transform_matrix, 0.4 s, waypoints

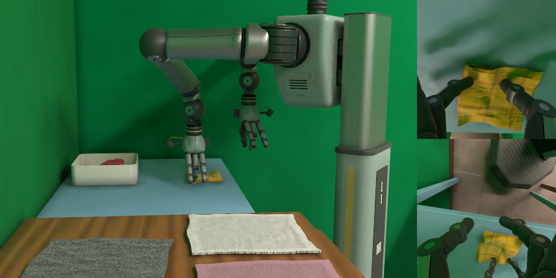R 335 -65 114, 0 1 -100, -81 59 0, 37, tips 0 -28 145, 23 103 129, 0 27 146, -23 103 129. L 435 137 22, 3 -4 -100, 68 -73 5, 38, tips 0 29 145, 23 -100 131, 0 -27 146, -23 -103 129. Base. Camera -614 1600 425, 55 -82 -15, -83 -56 0
right matrix: -0.588 -0.809 0.004 0.335 -0.809 0.588 0.005 -0.065 -0.007 -0.001 -1.000 0.114; gripper: 0.037; thumb: 0.000 -0.028 0.145; index: 0.023 0.103 0.129; middle: 0.000 0.027 0.146; ring: -0.023 0.103 0.129
left matrix: 0.733 0.680 0.034 0.435 0.680 -0.732 -0.043 0.137 -0.005 0.055 -0.998 0.022; gripper: 0.038; thumb: 0.000 0.029 0.145; index: 0.023 -0.100 0.131; middle: 0.000 -0.027 0.146; ring: -0.023 -0.103 0.129
base: 0.000 0.000 0.000

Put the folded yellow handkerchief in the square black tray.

right matrix: -0.588 -0.809 0.004 0.335 -0.809 0.588 0.006 -0.066 -0.007 0.000 -1.000 0.114; ring: -0.023 0.102 0.130
left matrix: 0.729 0.684 0.000 0.436 0.684 -0.729 0.005 0.136 0.003 -0.004 -1.000 0.017; index: 0.023 -0.103 0.128; ring: -0.023 -0.102 0.129
